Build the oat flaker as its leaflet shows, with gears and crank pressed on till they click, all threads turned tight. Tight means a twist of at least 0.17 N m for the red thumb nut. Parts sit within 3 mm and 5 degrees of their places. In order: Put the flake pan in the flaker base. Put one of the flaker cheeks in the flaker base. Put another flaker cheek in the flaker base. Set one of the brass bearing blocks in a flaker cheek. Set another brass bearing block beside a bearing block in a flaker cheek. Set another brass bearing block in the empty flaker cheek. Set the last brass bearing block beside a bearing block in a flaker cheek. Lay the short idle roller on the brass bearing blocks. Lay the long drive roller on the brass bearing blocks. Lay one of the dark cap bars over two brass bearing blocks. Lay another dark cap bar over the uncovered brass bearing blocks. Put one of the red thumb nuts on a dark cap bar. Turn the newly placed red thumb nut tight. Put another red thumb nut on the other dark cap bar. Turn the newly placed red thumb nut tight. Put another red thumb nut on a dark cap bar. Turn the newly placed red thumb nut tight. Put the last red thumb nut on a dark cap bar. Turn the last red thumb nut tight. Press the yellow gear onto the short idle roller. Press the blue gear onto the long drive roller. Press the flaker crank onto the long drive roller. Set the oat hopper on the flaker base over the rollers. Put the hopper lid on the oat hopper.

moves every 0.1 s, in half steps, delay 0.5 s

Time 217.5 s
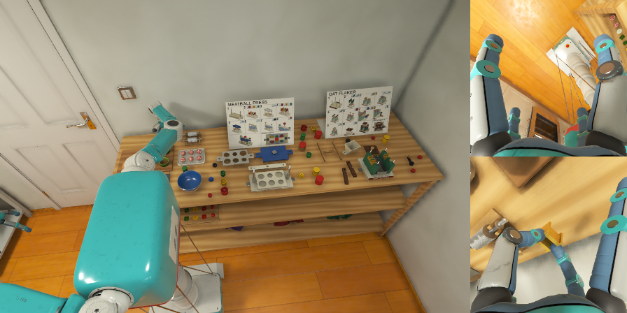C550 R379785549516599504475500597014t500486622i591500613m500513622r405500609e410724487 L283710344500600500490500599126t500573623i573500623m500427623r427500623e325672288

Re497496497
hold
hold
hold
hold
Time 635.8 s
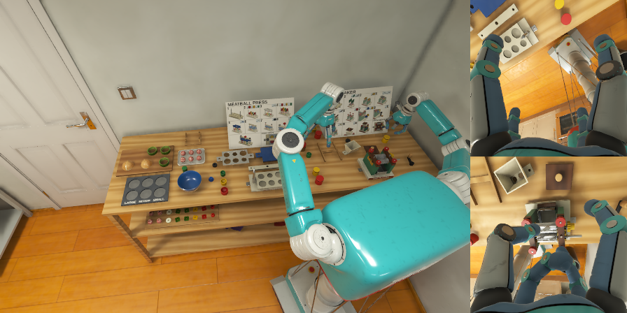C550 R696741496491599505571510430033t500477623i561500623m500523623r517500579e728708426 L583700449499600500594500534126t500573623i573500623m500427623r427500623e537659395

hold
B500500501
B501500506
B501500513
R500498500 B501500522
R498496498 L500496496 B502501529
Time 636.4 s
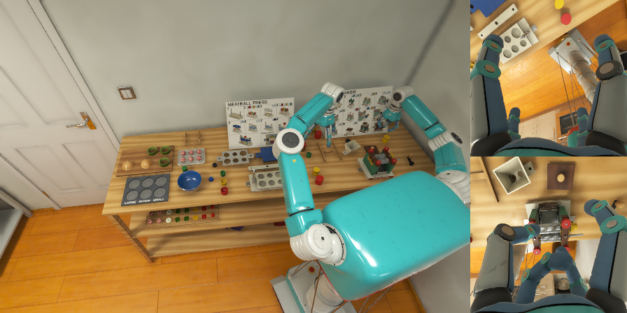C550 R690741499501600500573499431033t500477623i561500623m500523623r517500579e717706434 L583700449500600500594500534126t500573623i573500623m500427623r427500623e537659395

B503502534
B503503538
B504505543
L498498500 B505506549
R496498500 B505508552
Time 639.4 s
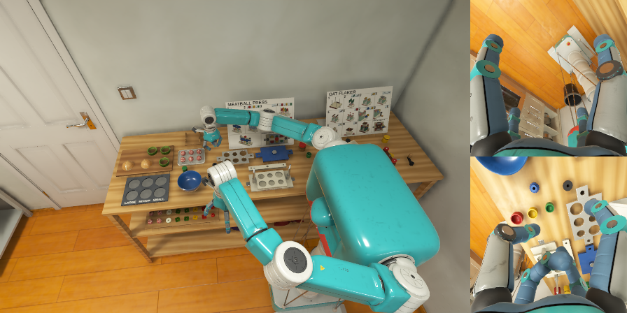C550 R458741469500600501583500556033t500477623i561500623m500523623r517500579e527706480 L483699353500600500488500599126t500573623i573500623m500427623r427500623e524659296

B504567525
R502496498500500500500 B505567527
B507568509
hold
R505498513
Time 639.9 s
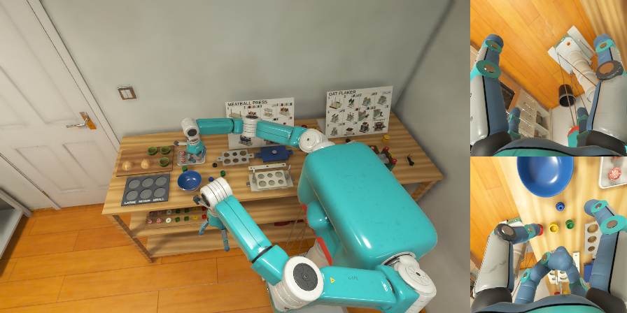C550 R443741453500600501576499565033t500477623i561500623m500523623r517500579e511706472 L481700340500600500477500597126t500573623i573500623m500427623r427500623e529659289

L514492514
hold
R495496485
hold
hold
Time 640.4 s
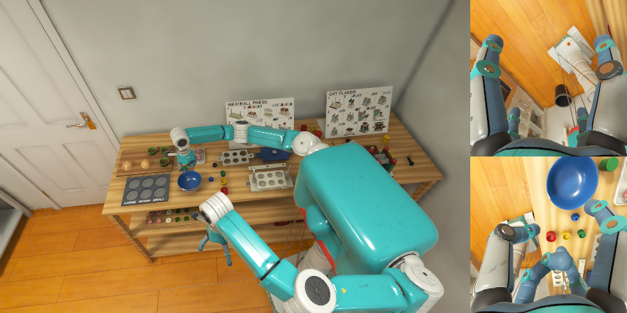C550 R434741439501600501571499570033t500477623i561500623m500523623r517500579e501706465 L480700330500600500470500595126t500573623i573500623m500427623r427500623e533659283

R506498513
hold
R506494501 B500500502
R496496489500494500500 L501498492500498500500
R490498477500488500500 L494502477502496500500
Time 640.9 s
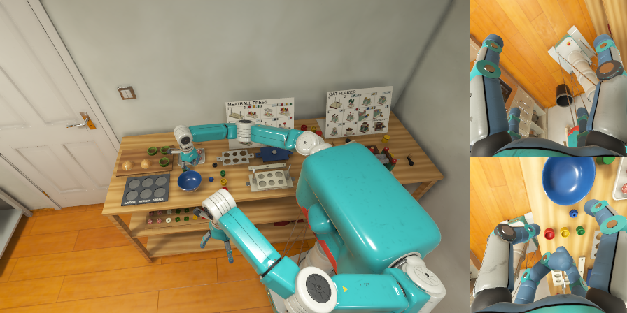C550 R435741437500600500570500571033t500477623i561500623m500523623r517500579e501706463 L482700329500600500469500595126t500573623i573500623m500427623r427500623e535659282

R506504515497482505500 L500502502
R524518545491468509500 L501494522498502500500
R534534554490452514500 L505494520
R532548544488438518500 L504496501500502500500
R530558540489432520500 L499498496
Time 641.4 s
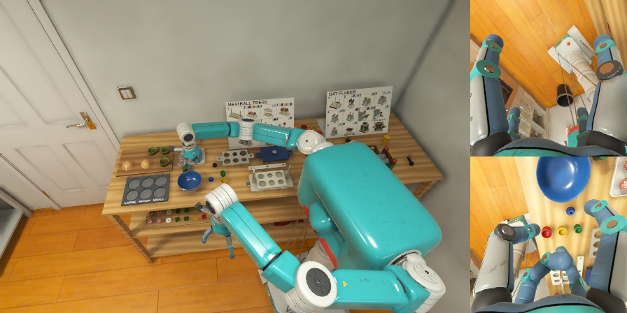C550 R438741441500600500571500571033t500477623i561500623m500523623r517500579e504706464 L483699331500600499470501595126t500573623i573500623m500427623r427500623e534659283

R531564544489430524500
R533564546492428525500
R533562544494428529500 L506496501
R530564540496430531500 L503496495
R528566540501430532500
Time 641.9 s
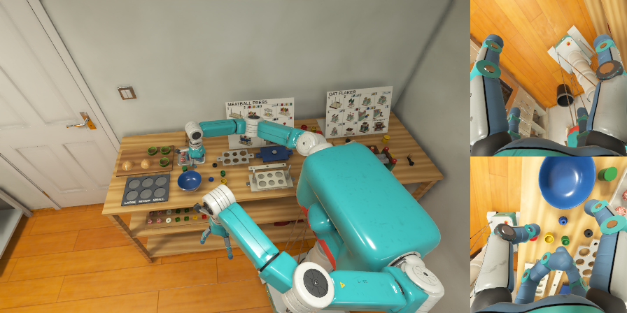C550 R443748450492599492541511591033t500477623i561500623m500523623r517500579e515710476 L482700333500600499472501596126t500573623i573500623m500427623r427500623e533659284

R528566540501434532500 L500498500
R530564540501438532500
R527560532502450530500
R520552523503464522500
R510540513502478512500
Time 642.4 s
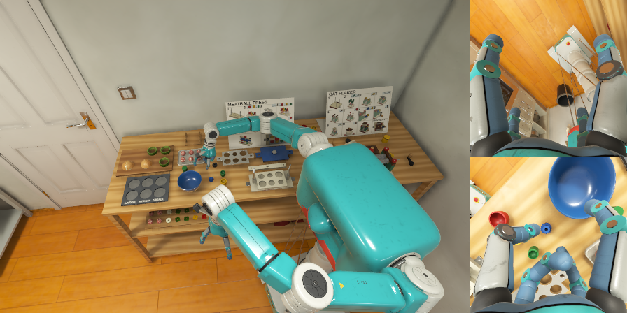C550 R450766461477594475473518595033t500477623i561500623m500523623r517500579e534716488 L482699333500600500472500596126t500573623i573500623m500427623r427500623e532659284

R503526506501490506500
R502512502
hold
hold
hold
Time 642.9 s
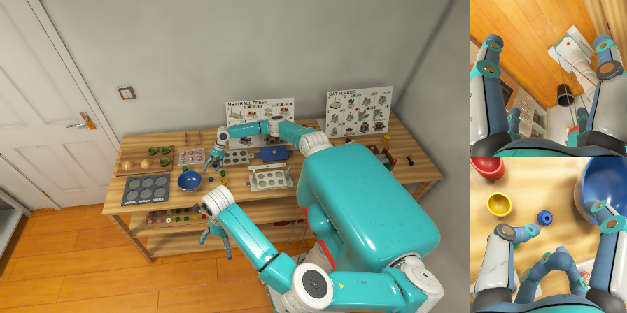C550 R457783470467587463428502569033t500477623i561500623m500523623r517500579e546725490 L482700333500600500472500596126t500573623i573500623m500427623r427500623e532659284

R497504492
R492514485
R486524476
R482530472
R484532476
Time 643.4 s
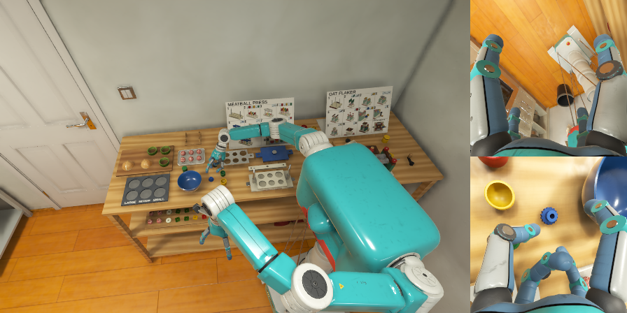C550 R457787471466586462425500566033t500477623i561500623m500523623r517500579e546727489 L482700333500600500472500596126t500573623i573500623m500427623r427500623e532659284

R489528481
R492518487500498502500
R495510493
R500502498500500500500
R502500500
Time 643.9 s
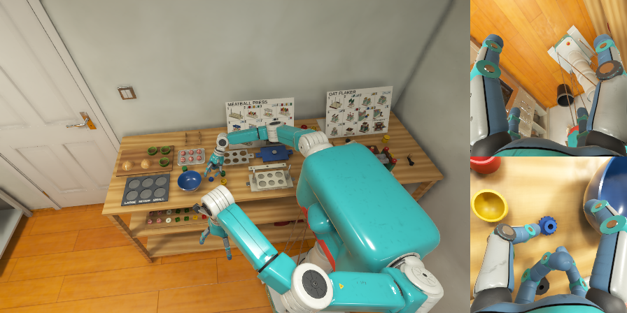C550 R454792466467586462425500566033t500477623i561500623m500523623r517500579e543730485 L482700333500600500472500596126t500573623i573500623m500427623r427500623e532659284

hold
hold
Rt500508500m500491500
Rt500511500m500489500
Rt500510500
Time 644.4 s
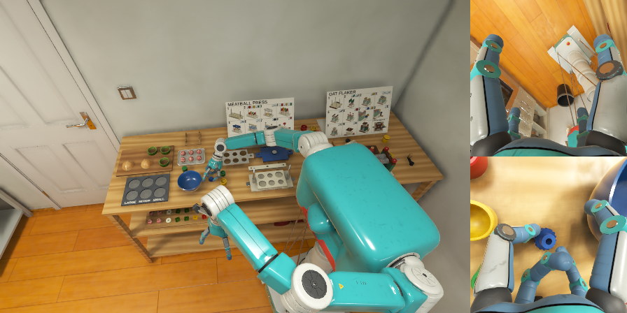C550 R451797463466586462425500566033t500477623i561500623m500523623r517500579e540733482 L481700333500600500472500596126t500573623i573500623m500427623r427500623e532659284

hold
Rt500503500m500496500
Rt500505499m500493499
Rt500507499m500491498
Rt500508498m500489496
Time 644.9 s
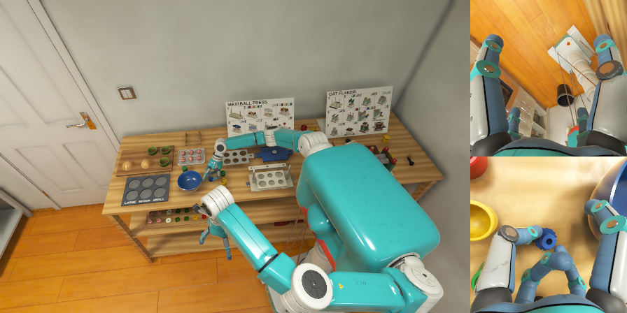C550 R452798463466586462425500566022t500483623i561500623m500518623r517500579e540733482 L481700333500600500472500596126t500573623i573500623m500427623r427500623e532659284

Rt500509496m500487494
Rt500509494m500485492
Rt500510492
hold
R502496500
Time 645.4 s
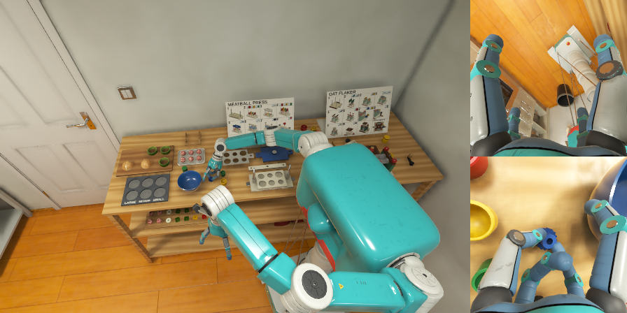C550 R452797463466586462425500566014t500487624i561500623m500514625r517500579e540733482 L482700333500600500472500596126t500573623i573500623m500427623r427500623e532659284

R502490500
R500478502
R498456500504500497500
R500438500509500493500
R500420500516500486500
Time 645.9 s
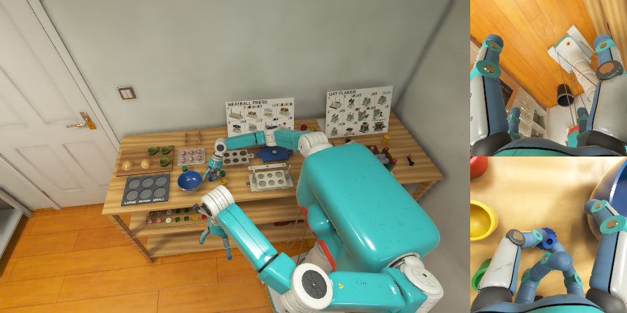C550 R452797463466586462425500566012t500487623i561500623m500513624r517500579e540733482 L482700333500600500472500596126t500573623i573500623m500427623r427500623e532659284

R498408498523500480500
R497400496529500476500
R497400496530500473500
R498406498529500476500
R500416500527500478500
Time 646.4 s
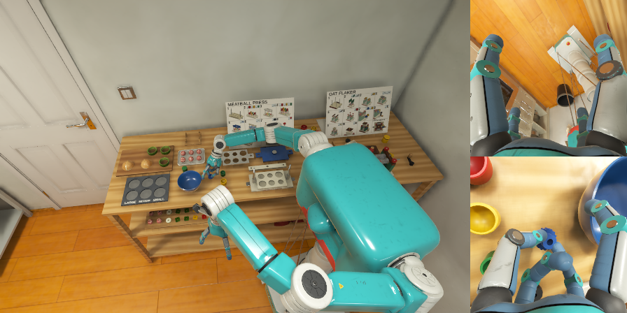C550 R452790463469588465425500566012t500488622i561500623m500514625r517500579e540729485 L482700333500600500472500596126t500573623i573500623m500427623r427500623e532659284

R502438500520500483500
R502458500512500488500
R502480500505500493500
hold
R502498500
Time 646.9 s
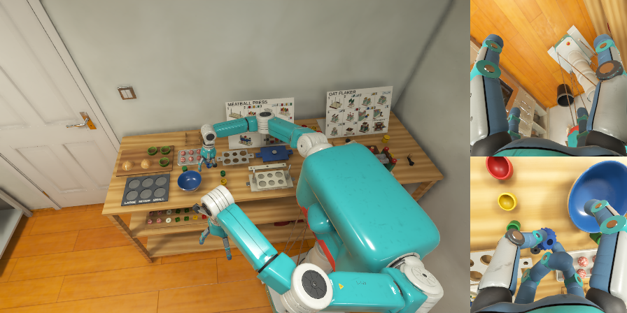C550 R452765463490599489425499566012t500488622i561500623m500514625r517500579e528713486 L481700333500600500472500596126t500573623i573500623m500427623r427500623e532659284

hold
R503498495 L503498495
R504498497 B497498495
B493498485
B489498471
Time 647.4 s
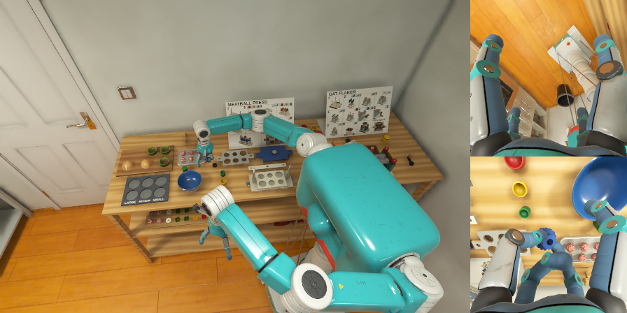C550 R452756464500600500425500566012t500488622i561500623m500514625r517500579e522708483 L481700333500600500472500596126t500573623i573500623m500427623r427500623e532659284

R507496505 L507494507 B484498457
R507496505 B479497445
R507496503500502500500 B476497432
B472496418
L501498502 B469496409
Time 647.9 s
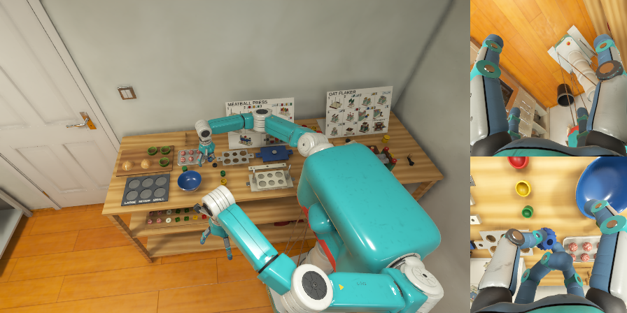C550 R455756466500600500426500567012t500488622i561500623m500514625r517500579e524708484 L483700334500600500474500596126t500573623i573500623m500427623r427500623e533659284

R503498501 B468495401
L503498501 B467493397
R501498502 L500498500 B466492395
L500498500 B466490395
B467488397
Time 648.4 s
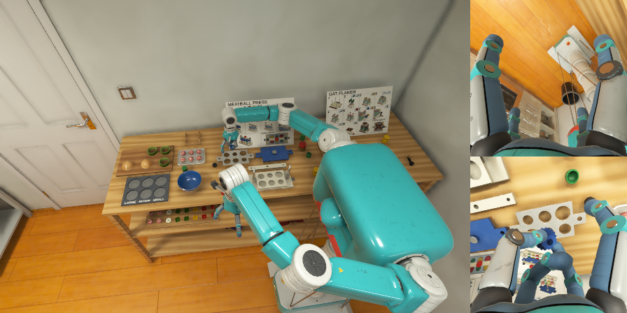C550 R488755489500600500438500579012t500488622i561500623m500514625r517500579e556708494 L493700354500600500490500600126t500573623i573500623m500427623r427500623e534659295

B469486400
B473484404
B477482411
R497498500 B481481419
B485480428
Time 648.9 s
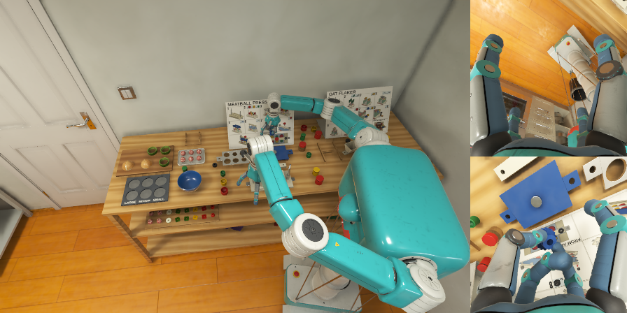C550 R547756514500600500463500593012t500488622i561500623m500514625r517500579e612708501 L515700384500600499518501598126t500573623i573500623m500427623r427500623e537660316

B489479438
R496498499 B494478448
L498498499 B499477462
B501476477
R496498499 B501475484
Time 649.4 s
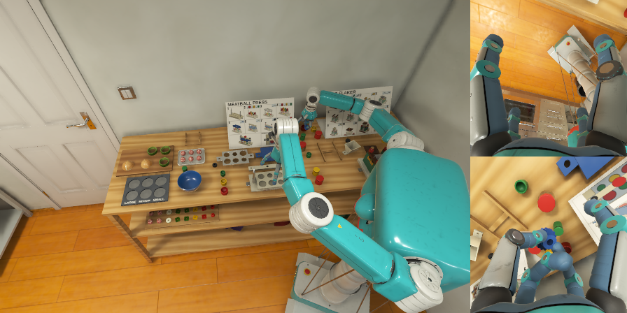C550 R596755522499600500484500599012t500488622i561500623m500514625r517500579e660708494 L536699402500600499539501592126t500573623i573500623m500427623r427500623e544659332

B500475474
R507496497 B500474462
L507496500 B499473451
B498471442
R499498502 B498470433
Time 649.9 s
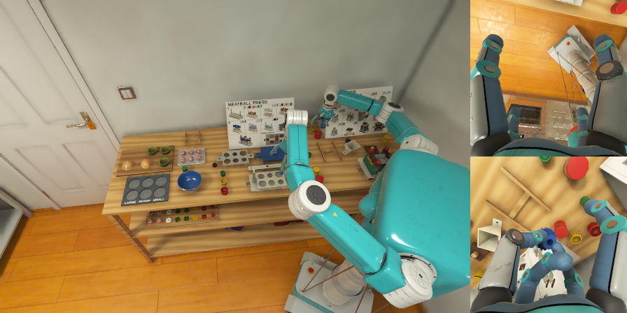C550 R617756525500600500495500600012t500488622i561500623m500514625r517500579e680708489 L544700412500600499549501587126t500573623i573500623m500427623r427500623e545659341

L500498500 B498469424
B498466428
B497463429
B497461425
R501498498 B497459428
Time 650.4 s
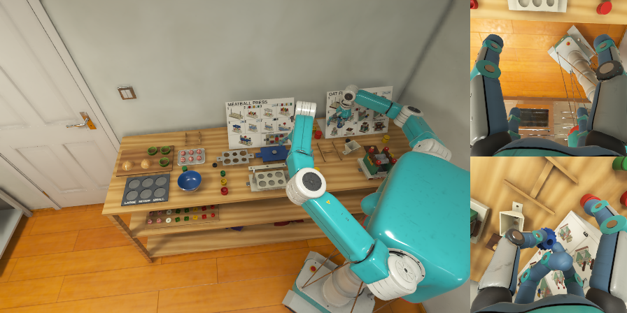C550 R645755524500600500511500599012t500488622i561500623m500514625r517500579e698708480 L555700425500600500563500578126t500573623i573500623m500427623r427500623e545659353

L504498501 B497456438
B497453447
B496451449
R502498500 B497449459
B497448467
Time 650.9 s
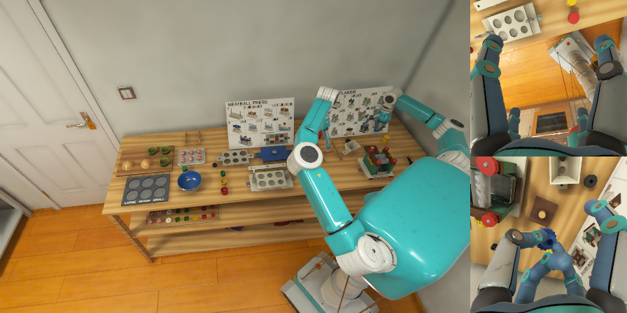C550 R697755513500600500541500591012t500488622i561500623m500514625r517500579e733708456 L580700445500600500583500556126t500573623i573500623m500427623r427500623e549659379

R502498500 B497446479
R496498502 L498498500 B497444499
R494496500
L498496494
hold
